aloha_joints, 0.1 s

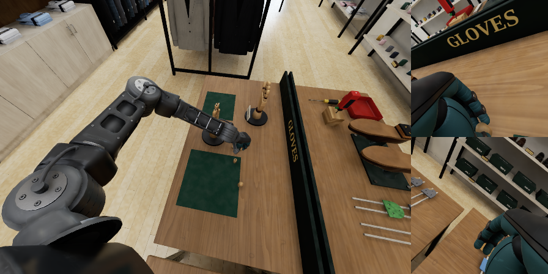R joints 36 106 -28 131 -110 78 -103, 422 -458 1123, 0 1 -100, 76 -65 0, 56, tips 15 11 124, 24 82 125, 6 82 125, -10 41 66. L joints 80 50 -116 89 43 -30 63, 602 269 800, 1 0 -100, -98 17 -1, 9, tips 16 -34 124, 24 -58 125, 7 -58 125, -10 -40 59. Torso joints 368. Base. Head 53 56. Camera 203 56 1520, 34 45 -83, 80 -60 0
[1.402, 0.872, -2.021, 1.556, 0.744, -0.531, 1.107, 0.09, 0.016, -0.034, 0.124, 0.024, -0.058, 0.125, 0.007, -0.058, 0.125, -0.010, -0.040, 0.059, 0.629, 1.848, -0.484, 2.278, -1.915, 1.362, -1.798, 0.58, 0.015, 0.011, 0.124, 0.024, 0.082, 0.125, 0.006, 0.082, 0.125, -0.010, 0.041, 0.066, 0.368, 0.000, 0.000, 0.000, 0.926, 0.979]

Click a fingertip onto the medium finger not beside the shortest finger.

[1.554, 0.962, -2.093, 1.620, 0.993, -0.480, 0.811, 0.00, 0.017, -0.052, 0.118, 0.022, -0.049, 0.122, 0.006, -0.049, 0.121, -0.010, -0.041, 0.057, 0.629, 1.848, -0.484, 2.278, -1.915, 1.363, -1.798, 0.58, 0.015, 0.011, 0.124, 0.024, 0.082, 0.126, 0.006, 0.082, 0.125, -0.010, 0.041, 0.066, 0.368, 0.000, 0.000, 0.000, 0.926, 0.979]
